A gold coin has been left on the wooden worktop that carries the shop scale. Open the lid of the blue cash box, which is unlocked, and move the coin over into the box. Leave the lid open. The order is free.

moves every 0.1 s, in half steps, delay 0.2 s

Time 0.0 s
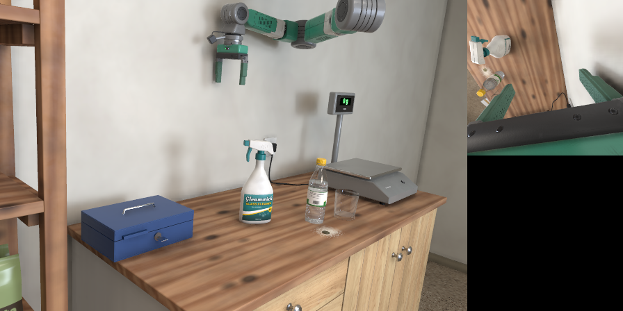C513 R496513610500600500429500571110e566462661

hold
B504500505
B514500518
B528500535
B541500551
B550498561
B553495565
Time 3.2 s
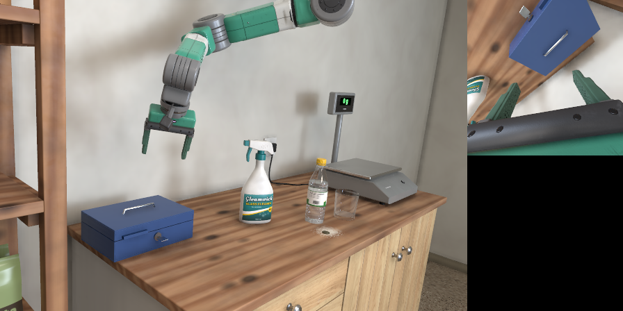C513 R457563501477589539405488471090e481478557

R490576422522466505497
R491578431519468505500
R489582439519468505500
R486590457519466505500
R487592471519468505500
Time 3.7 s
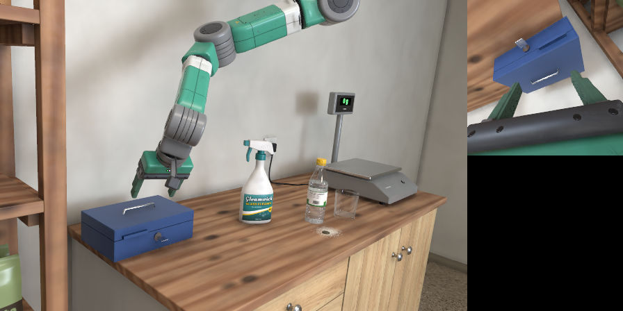C513 R454584482461579547418494443084e488489525

R488576488515474505500
R493554497509482504500
R494530501505490501500
hold
hold
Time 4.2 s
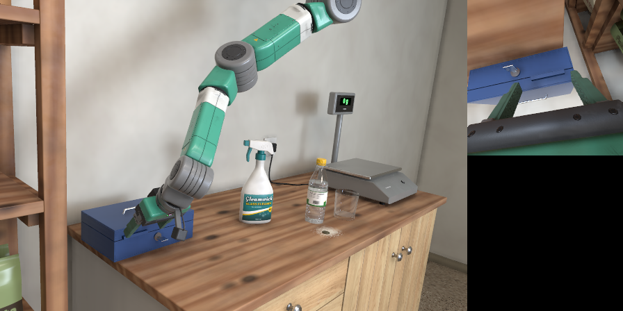C513 R452602478450572548431501427084e502501510

hold
hold
hold
R499500503
hold
hold
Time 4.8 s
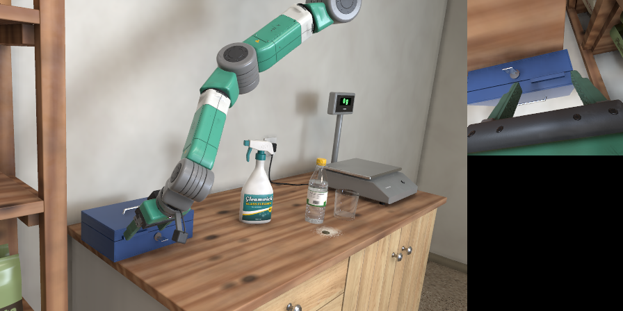C513 R452602478450572548431500427084e502501511

hold
R494508506
R487518510
R484522512
R484522512
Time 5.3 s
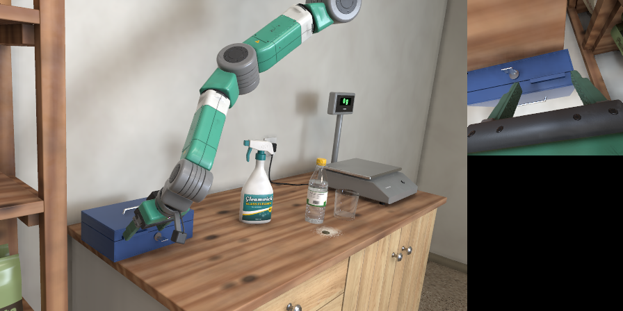C513 R450603480450572548431500427084e503502510

R482520513
R486518511
R491510505
hold
hold
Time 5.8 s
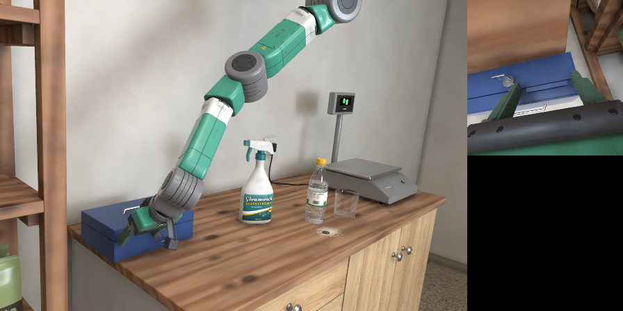C513 R446608483450572548431501427084e508506508

hold
R500500500498500501474
hold
R500500500500500500500
R500500500
hold
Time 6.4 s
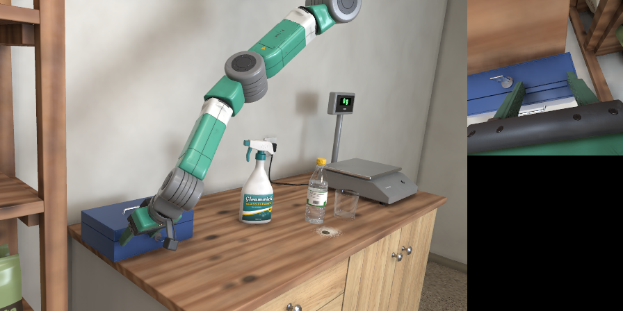C513 R446608483449572547431500427070e507506508

hold
R498480501
R497458502e448462530
R490436506
R486426511499500498500
R478420518494500494500
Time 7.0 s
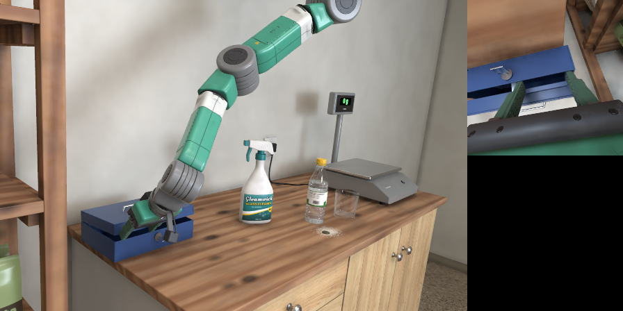C513 R446601483450572547431500427070e498499514

R471416525492502491500
R461416533492502491500e447430574
R456422539491500489500e455434572
R448430546491500489500
R444436550489502490500
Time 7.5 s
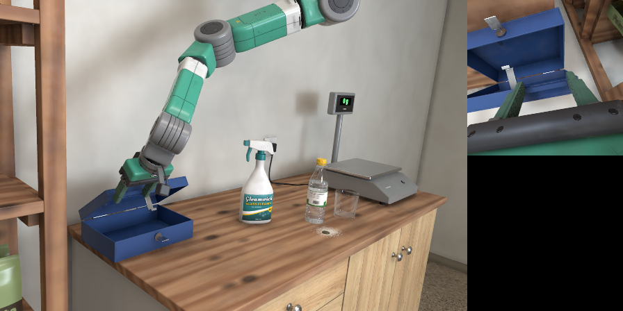C513 R438580490456580541432500427070e483482534

R440448555489502490500
R434454561488502488500
R431466563488502488500
R431476563489502490500e498480546
R436488560491500489500
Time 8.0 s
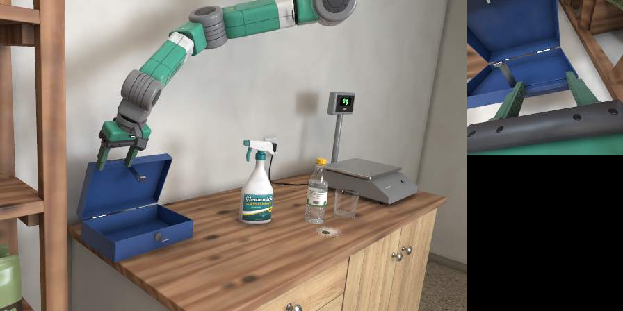C513 R423566505466588532432500427069e479472552

R445496552492500491500
R458500539494502494500
R468504531495502496500
R483502518
hold
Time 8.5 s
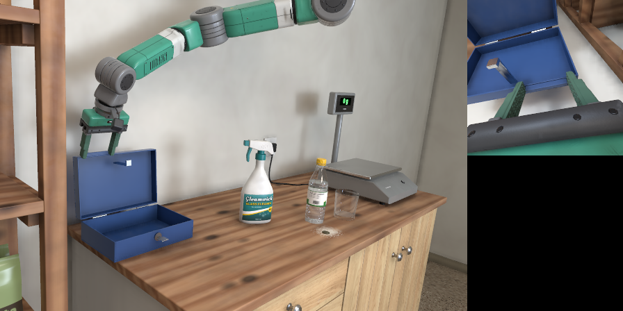C513 R410565517473593525432500427070e479472558

hold
hold
R498500501501502502513
hold
hold
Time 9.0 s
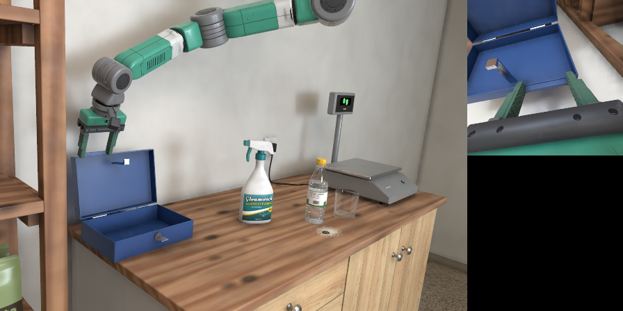C513 R409565518473593525432500427071e479472558

hold
R502496499
R509478492
R518464484500502500496
R539480467495514499500e497482502
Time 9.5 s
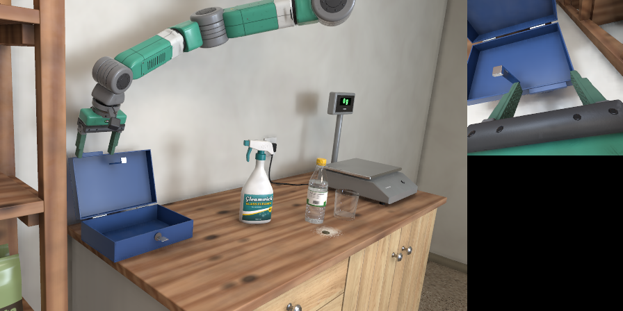C513 R410564517473593525431500427083e479471559

R561510454492526498491
R573534444489532497500
R575548443489534497496
R575552443489536497500
R576554444489536497495e508540471
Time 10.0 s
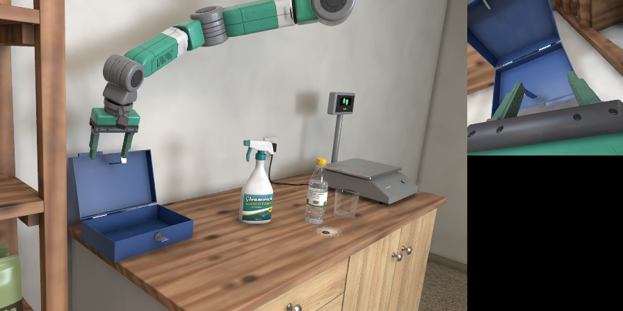C513 R425567505480595524417496445070e479474557

R577554442489536497500e511538472
R575552443489536497496e514540473
R577552442488536496500e517544473
R577554442486536497495e518544475
R576554440487536498500
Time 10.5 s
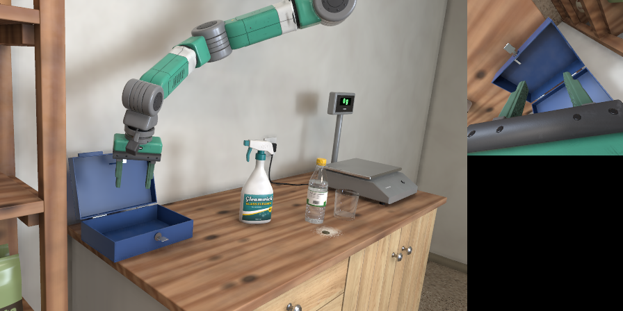C513 R445581490489598519403494476061e483485549

R577552442489536497495
R577552442489534497500
R574552441487534498496
R574554441487536498500e530542468
R576554440489536497495
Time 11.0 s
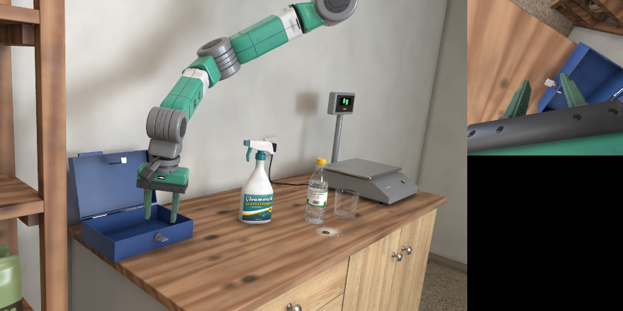C513 R465595474496599511401495510047e490498542

R572550442487534498500
R572548445487534498500
R556538457490528499500
R537526468493518500500
R518514484
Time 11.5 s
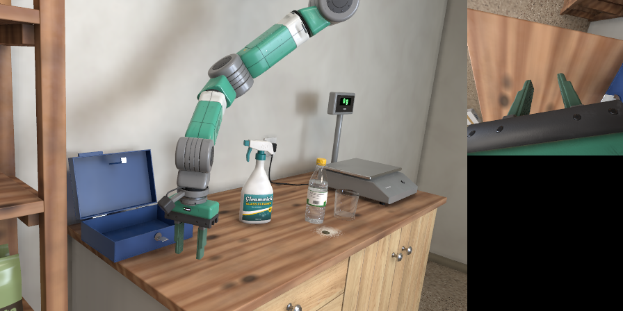C513 R484608459500600502409499540042e499508533

hold
R498500501500500500500
hold
B499500500
B495501500
B489504501
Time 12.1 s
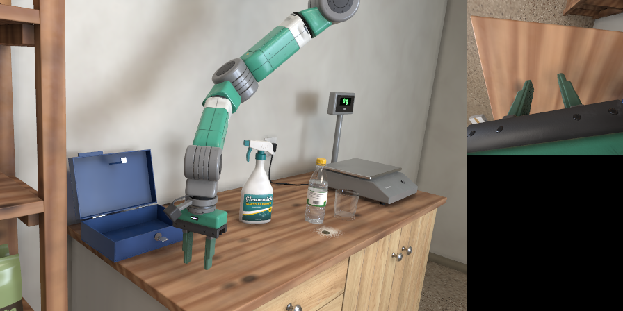C513 R486610457500600500410500544042e501510532

B481507502
B472509503
B464512504
B458515505
B452517505
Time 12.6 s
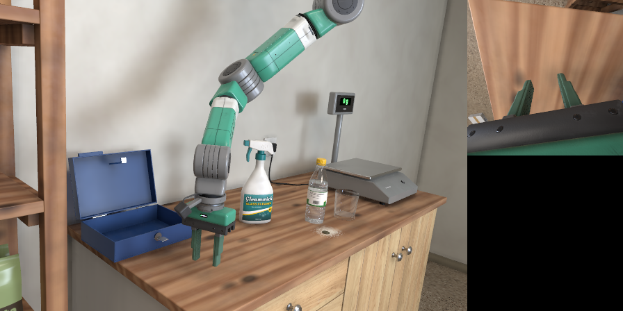C513 R492610463500600500410500543042e506510537

B447519506
R500500500 B443521506
B440522507
B437524507
B435525507
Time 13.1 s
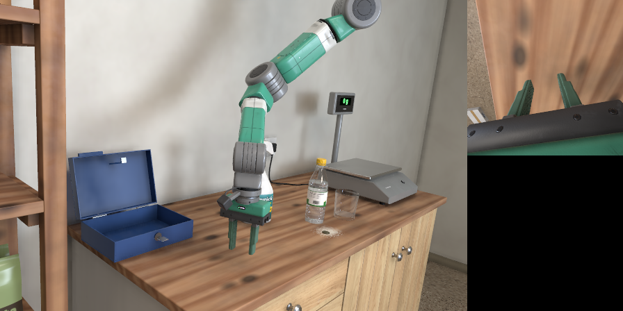C513 R517610484500600500409500541042e532510561

B435525507
B436525507
B437525507
B440524507
B443524507
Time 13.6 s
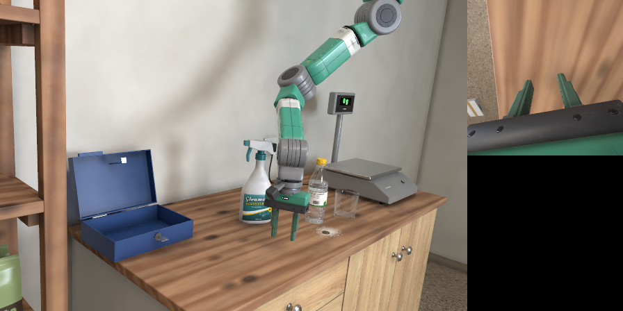C513 R546610509500600500408500539042e559510586

B447522506
B452520505
B458518505
B464515504
B472513503
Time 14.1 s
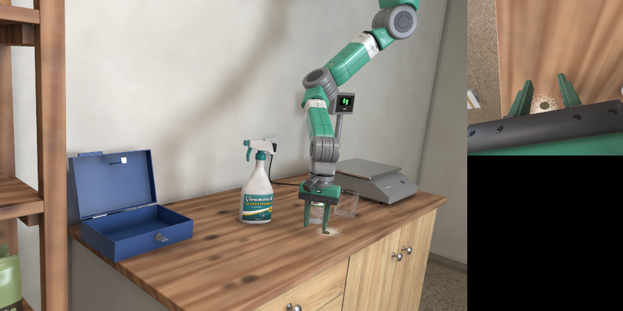C513 R571610530500600500407500536042e580510607

B479510502
B487505502
B494502501
hold
hold
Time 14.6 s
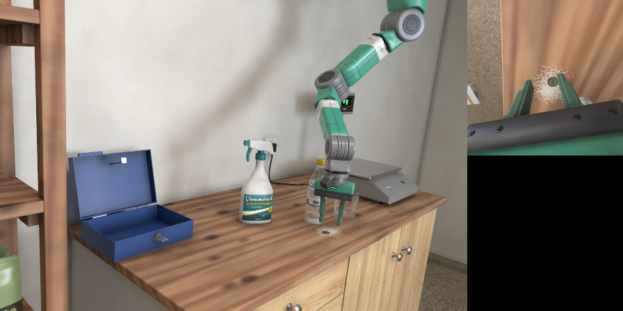C513 R581610539500600500406500535042e588510614

hold
hold
R499514514
R497528530
R497534534
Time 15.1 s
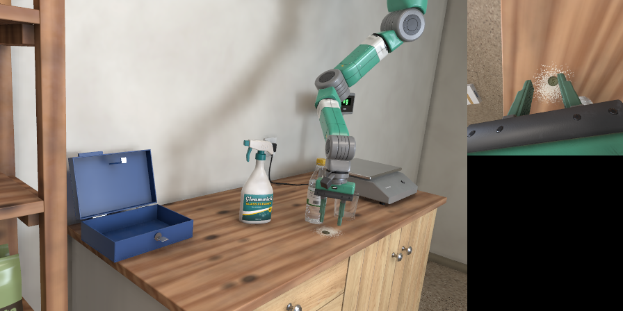C513 R581610539500600500406500535042e588510615

R498534527
R499532517
R498526508
R500520500
R500514500
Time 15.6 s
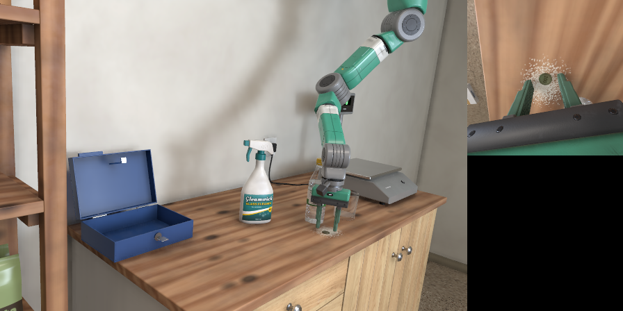C513 R580619546500600500407500535042e591514617

R500508500
hold
hold
R500502500
R500500500500500500471
hold
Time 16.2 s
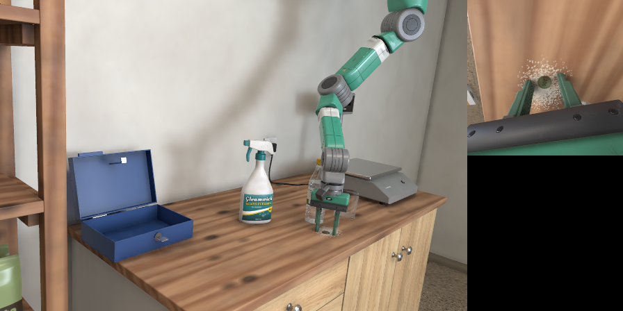C513 R580621546500600500407500536042e592514617

hold
hold
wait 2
R502476499
R502448499e474480523
R496420498e462470530
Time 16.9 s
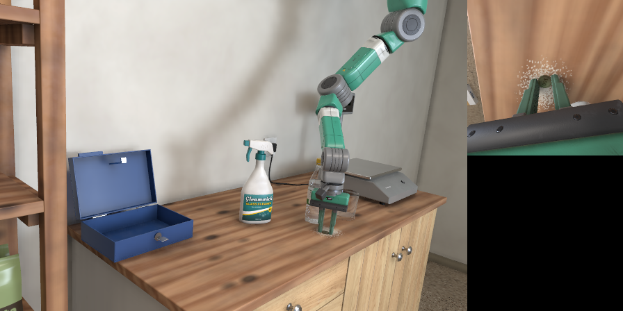C513 R580620546500600500407500536023e591514618

R498408489502496499500e462466523
R492422463502486499500e473466483
R487448436499478498500e487468445
R485474429499478498500
R488492446500482500500
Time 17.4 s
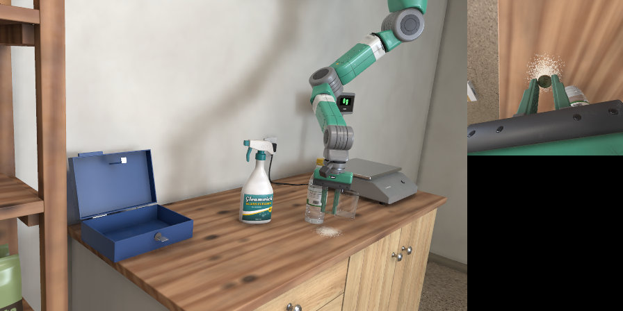C513 R579601540500600500404500529023e583505617

R495498473
R498498489
hold
R500500500
hold
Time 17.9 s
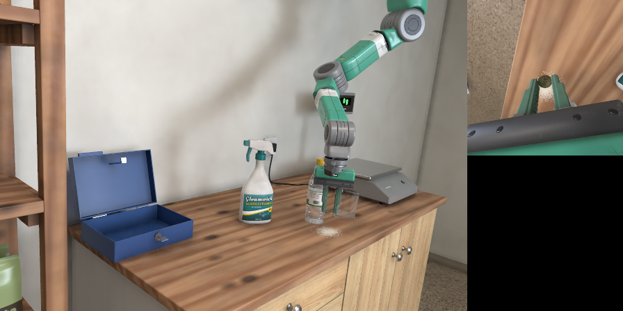C513 R577599531500600500402500519023e585503609

hold
R500502500
R499502498
hold
hold
hold
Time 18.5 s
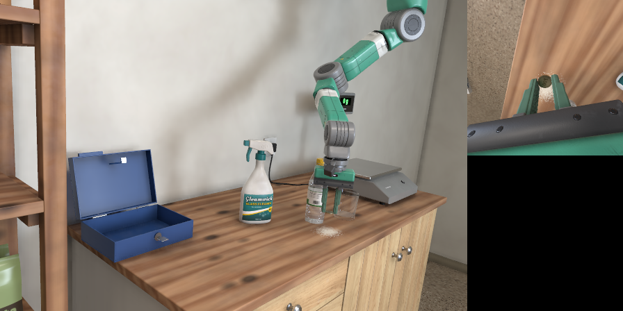C513 R577599531500600500402500519023e585503609

B502499498
B508497493
B516493486
B524489478
B532487471
B540485464
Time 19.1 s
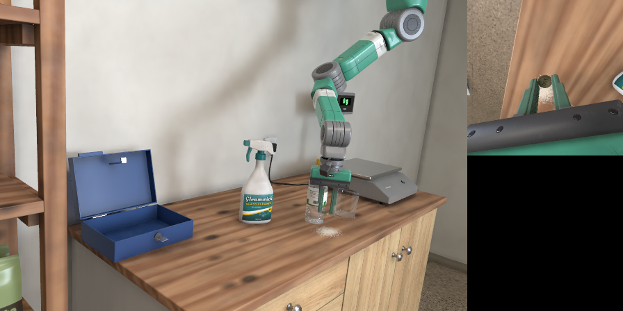C513 R570599530500600500403500522023e579503607

B547482458
B552482454
B558483450
B563483446
B567485444
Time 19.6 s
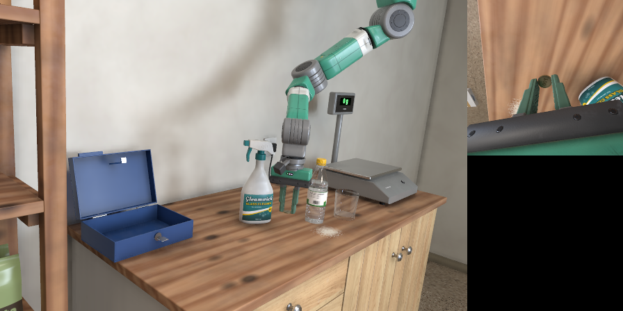C513 R537599524500600500407500537023e557503598

B568488444
B568491443
B567494444
B564497447
B559500450
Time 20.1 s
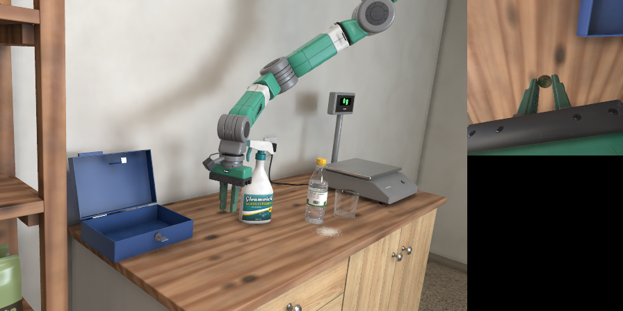C513 R494599519500600500417500556023e529503586

B554502454
B548503459
B541504465
B533505471
B524504479
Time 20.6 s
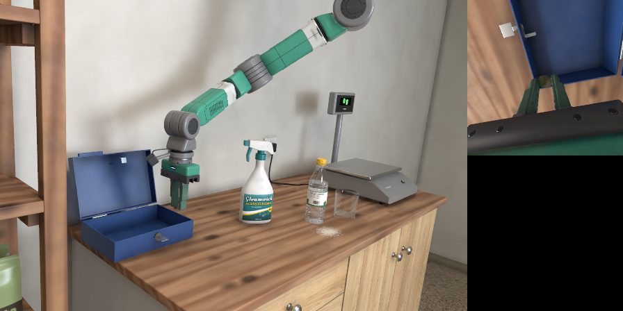C513 R462599518500600500428500569023e510503578

B516503486
B507502494
hold
hold
hold
